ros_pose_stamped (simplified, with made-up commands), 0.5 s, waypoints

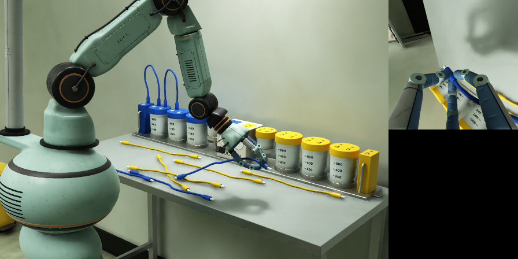R 428 -352 123, 28 -69 -66, 51 69 -51, 9, tips 0 -16 144, 10 4 146, -10 3 146. Base. Camera -897 -1264 676, 72 64 -27, 67 -74 0
pose: {position: {x: 0.4276, y: -0.3521, z: 0.1230}, orientation: {x: 0.200, y: 0.890, z: -0.338, w: 0.233}}
gripper: {position: 0.0088}
thumb: {thumb_x: 0.0000, thumb_y: -0.0159, thumb_z: 0.1437}
index: {index_x: 0.0101, index_y: 0.0036, index_z: 0.1460}
middle: {middle_x: -0.0101, middle_y: 0.0033, middle_z: 0.1456}
base: {forward: 0.0000, left: 0.0000, turn_left: 0.000}

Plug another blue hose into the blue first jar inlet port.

pose: {position: {x: 0.4462, y: -0.2373, z: 0.1474}, orientation: {x: 0.283, y: 0.872, z: -0.280, w: 0.284}}
gripper: {position: 0.0162}
thumb: {thumb_x: 0.0000, thumb_y: -0.0008, thumb_z: 0.1355}
index: {index_x: -0.0228, index_y: -0.0095, index_z: 0.1200}
middle: {middle_x: 0.0209, middle_y: -0.0096, middle_z: 0.1207}
base: {forward: 0.0001, left: 0.0003, turn_left: 0.000}
